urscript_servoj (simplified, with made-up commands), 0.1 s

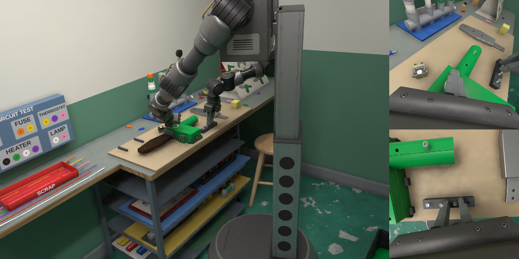R joints -18 23 -21 108 -16 -73 58, 298 -273 51, 21 -8 -97, -24 -97 2, 22. L joints 43 -10 -88 31 -26 17 28, 468 -184 79, 2 -80 -60, -100 -2 0, 0. Torso joints 946. Base. Camera -134 1411 797, 27 -87 -41, -96 -26 -8
right: servoj([-0.3086, 0.4019, -0.3599, 1.8852, -0.2712, -1.2809, 1.0069])
right: rq_move(205)
left: servoj([0.7479, -0.1814, -1.5396, 0.5469, -0.4480, 0.2927, 0.4844])
left: rq_move(255)
set_torso([0.946])
set_base([0.000, 0.000, 0.0000])

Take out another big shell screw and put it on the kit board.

right: servoj([-0.3114, 0.3892, -0.3394, 1.8914, -0.2910, -1.2912, 1.0032])
left: servoj([0.7475, -0.2026, -1.5557, 0.4977, -0.4530, 0.3030, 0.4859])
set_base([0.000, 0.000, -0.0002])
